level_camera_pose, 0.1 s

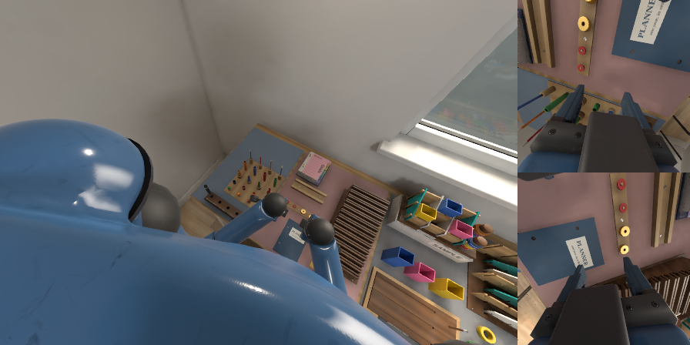R 204 723 171, 13 95 27, 52 -30 80, 70. L 79 725 252, 13 96 26, -52 29 -80, 70. Base. Camera 1556, 0 86 52, 100 0 0
R551681293513595527552470580070 L520681313513596526448529420070 B500500500

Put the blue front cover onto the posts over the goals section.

B500498500
